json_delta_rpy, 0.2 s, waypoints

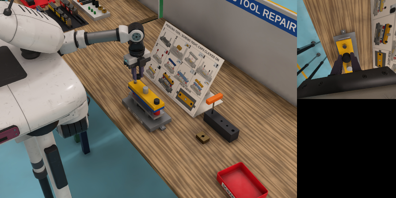R 643 193 175, 1 0 -100, 100 0 0, 24. Base. Camera -26 -871 1140, 42 62 -66, 82 -57 -1

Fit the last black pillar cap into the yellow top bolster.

{"arm": {"position": {"x": -2.5, "y": 21.9, "z": 0.0}, "rotation": {"roll": 0.5, "pitch": 0.1, "yaw": -0.4}, "grip": 0.00}, "base": {"forward": -0.3, "left": 0.1, "turn_left": 0.0}}
